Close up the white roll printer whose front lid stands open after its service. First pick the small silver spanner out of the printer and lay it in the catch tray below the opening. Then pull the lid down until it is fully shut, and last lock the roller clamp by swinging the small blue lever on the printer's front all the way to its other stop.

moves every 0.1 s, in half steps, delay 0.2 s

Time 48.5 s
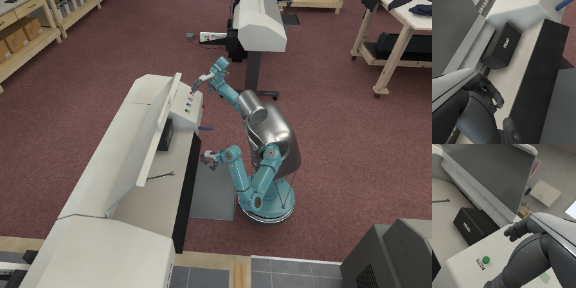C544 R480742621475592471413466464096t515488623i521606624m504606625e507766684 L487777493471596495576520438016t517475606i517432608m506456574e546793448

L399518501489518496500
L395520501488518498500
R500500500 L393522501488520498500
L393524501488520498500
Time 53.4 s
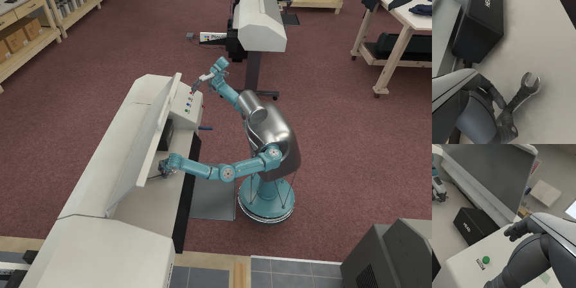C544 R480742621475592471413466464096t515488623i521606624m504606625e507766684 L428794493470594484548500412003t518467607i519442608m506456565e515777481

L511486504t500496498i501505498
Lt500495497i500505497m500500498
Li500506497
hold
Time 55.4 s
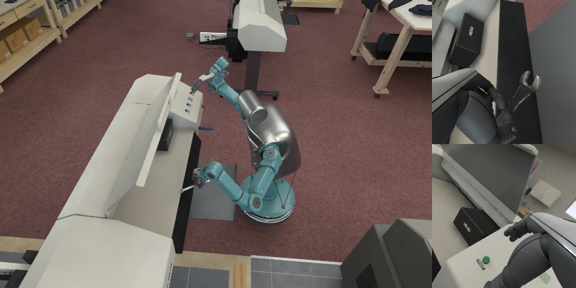C544 R480742621475592471413466464096t515488623i521606624m504606625e507766684 L480796473472594481553499415003t518467607i518442608m506455563e552798446

L554568502503498497500
L543564503504498495500
L533560502504498495500
L520554502502498494500
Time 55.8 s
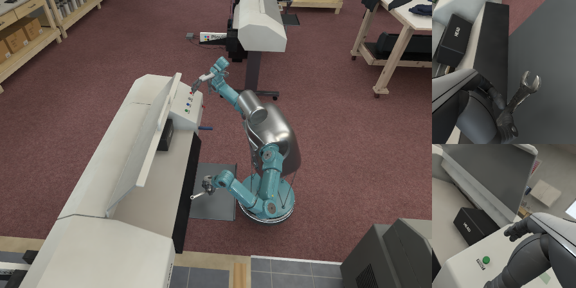C544 R480742621476592471413466464096t515488623i521606624m504606625e507766684 L491810473473595483554501416003t518467607i518442608m506455563e571803441

L510544501
L504532501
L502522499
L500512500
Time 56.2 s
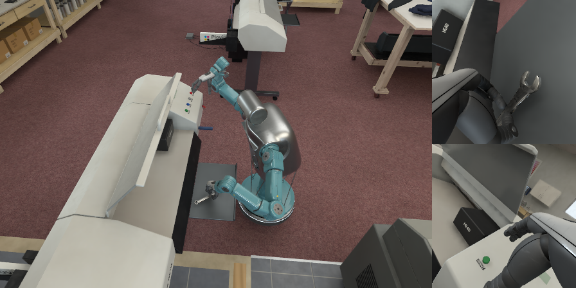C544 R480742621475593471413466464096t515488623i521606624m504606625e507766684 L494819474476596484555500416003t518467607i518442608m506455563e577804441

hold
hold
hold
L500502500t500497498i501503498
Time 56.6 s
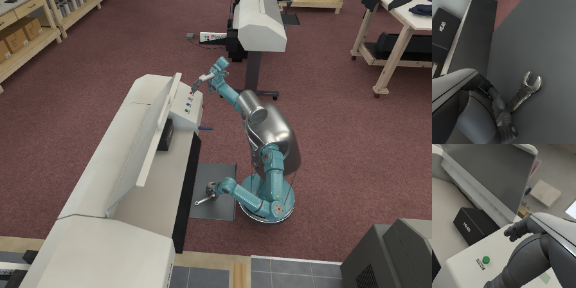C544 R480742621475592471413466464096t515488623i521606624m504606625e507766684 L495821474476596484555500416003t518467607i518442608m506455563e578805441

Lt501500500i500501500
Lt500501500i500499500
L500496500t500502500i500498500
L500488500t500503500i500497500
L500478500t499507501i499492500m500501505
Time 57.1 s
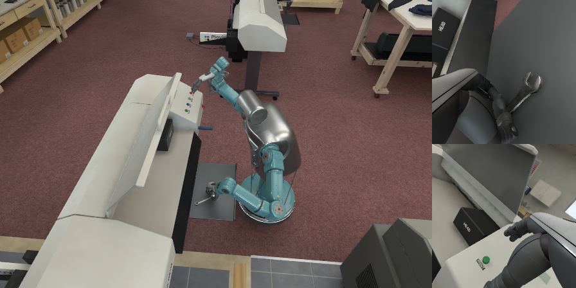C544 R480742621475592471413466464096t515488623i521606624m504606625e507766684 L495821474476596484555500416004t518467607i518442608m506455563e578805441

L500466500t499509501i499489500m500500506
L500458500t499507501i499491500m500500506
L500458500t499503499m500500506
L500468500m500501505
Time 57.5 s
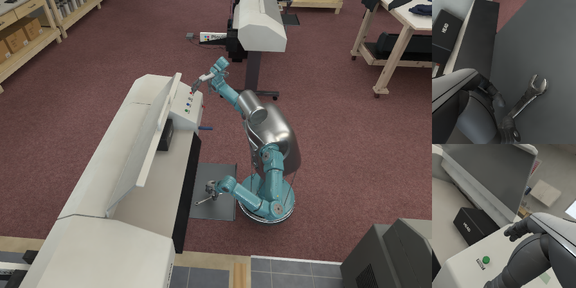C544 R480742621475592471413466464096t515488623i521606624m504606625e507766684 L495816474476596484555500416016t517475607i518432608m506456568e575803440

L500482500m500501504
hold
Lm500500501
hold
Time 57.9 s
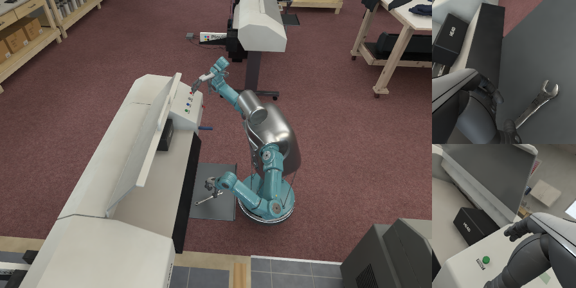C544 R480742621475592471413466464096t515488623i521606624m504606625e507766684 L495810474476596484555500416018t517477606i517430608m506457573e573802440

hold
Lt500501501i499499502m500500501
Lt501506509i499492510m499499512
Lt502518517i501479517m498488533
Lt499529516i502473514m498458547
Lt500528508i504477506m499445539
